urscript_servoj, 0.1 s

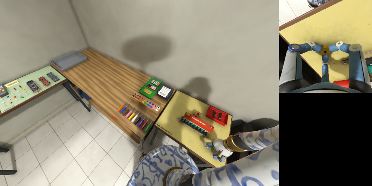R joints 22 28 -1 132 2 20 -64, 369 -134 784, 0 0 -100, 78 62 0, 20, tips 0 -19 132, 16 9 132, -16 9 132. Torso joints 485. Base. Camera 2 196 1505, 51 38 -77, 59 -81 0
servoj([0.3844, 0.4865, -0.0260, 2.3029, 0.0298, 0.3468, -1.1098])
rq_move(219)
set_thumb([0.000, -0.019, 0.132])
set_index([0.016, 0.009, 0.132])
set_middle([-0.016, 0.009, 0.132])
set_torso([0.485])
set_base([0.000, 0.000, 0.0000])

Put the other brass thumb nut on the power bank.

servoj([0.3837, 0.4716, -0.0268, 2.3040, 0.0289, 0.3602, -1.1088])
rq_move(245)
set_thumb([0.000, -0.013, 0.128])
set_index([0.007, 0.004, 0.126])
set_middle([-0.007, 0.004, 0.127])
set_base([0.000, 0.000, 0.0002])
